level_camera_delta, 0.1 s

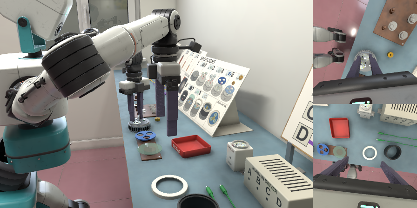R 20 272 685, 0 100 0, 19 0 -98, 128. L -96 417 1103, 0 100 0, 75 0 66, 32. Base. Camera 1243, -1 31 95, 100 2 0

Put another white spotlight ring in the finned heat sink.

R500500500 L500500500500500500515 B500500500
